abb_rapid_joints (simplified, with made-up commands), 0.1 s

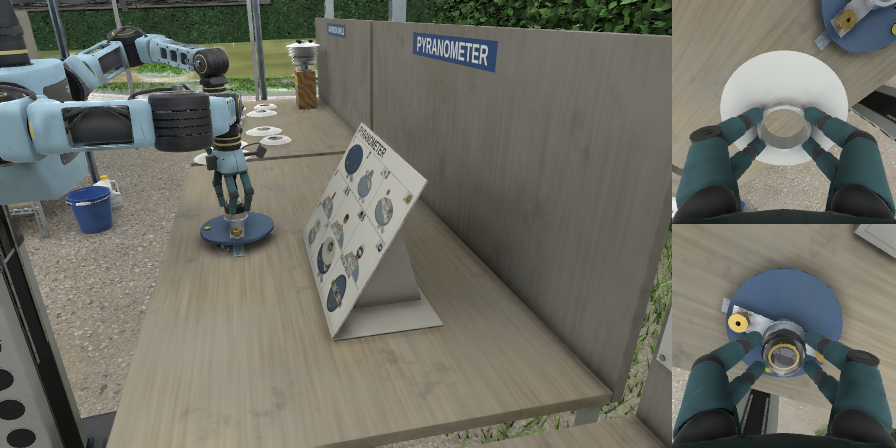R joints 90 14 -97 93 -90 84 -28, 425 16 88, -1 -1 -100, 30 -95 0, 44, tips 19 -30 131, 19 30 131, -19 30 131, -19 -30 131. L joints 122 60 -119 117 -77 82 -87, 423 241 166, 0 0 -100, -76 -65 0, 40, tips 20 28 130, 19 -28 131, -19 -28 131, -19 28 131. Torso joints 721. Base. Camera 369 -1072 498, 25 88 -41, 96 -28 -3
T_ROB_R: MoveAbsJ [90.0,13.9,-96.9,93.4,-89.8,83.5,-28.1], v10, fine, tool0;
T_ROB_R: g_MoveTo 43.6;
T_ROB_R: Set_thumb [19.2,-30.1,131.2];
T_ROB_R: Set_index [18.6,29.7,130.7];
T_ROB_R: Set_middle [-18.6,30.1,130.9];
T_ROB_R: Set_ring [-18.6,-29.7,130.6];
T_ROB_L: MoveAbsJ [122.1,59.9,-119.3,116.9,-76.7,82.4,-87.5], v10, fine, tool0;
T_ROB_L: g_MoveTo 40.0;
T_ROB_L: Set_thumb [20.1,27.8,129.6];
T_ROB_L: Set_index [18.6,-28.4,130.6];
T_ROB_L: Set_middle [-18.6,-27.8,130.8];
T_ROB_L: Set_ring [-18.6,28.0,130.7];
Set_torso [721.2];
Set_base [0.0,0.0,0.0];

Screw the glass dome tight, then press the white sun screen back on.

T_ROB_R: MoveAbsJ [89.7,14.2,-96.6,93.5,-89.9,83.5,-68.3], v20, fine, tool0;
T_ROB_R: Set_thumb [19.2,-30.0,131.2];
T_ROB_R: Set_index [18.6,29.2,130.6];
T_ROB_R: Set_middle [-18.6,30.2,131.0];
T_ROB_R: Set_ring [-18.6,-29.8,130.6];
T_ROB_L: g_MoveTo 25.0;
T_ROB_L: Set_thumb [18.8,3.2,121.1];
T_ROB_L: Set_index [11.6,9.5,113.6];
T_ROB_L: Set_middle [-25.6,10.2,111.8];
T_ROB_L: Set_ring [-25.6,-10.0,113.7];
